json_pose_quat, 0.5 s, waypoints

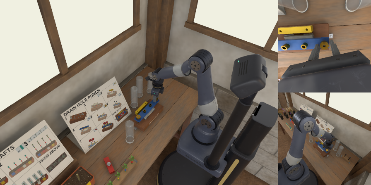R 455 -27 102, 1 0 -100, 24 -97 0, 37. Base. Camera -74 888 1267, 41 -55 -73, -79 -61 2
{"arm": {"position": [0.455, -0.027, 0.102], "rotation": [0.002, 0.993, 0.121, 0.003], "gripper": 0.037}, "base": [0.000, 0.000, 0.000]}

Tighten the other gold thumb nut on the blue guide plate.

{"arm": {"position": [0.455, -0.027, 0.101], "rotation": [0.001, 0.805, 0.593, 0.003]}}
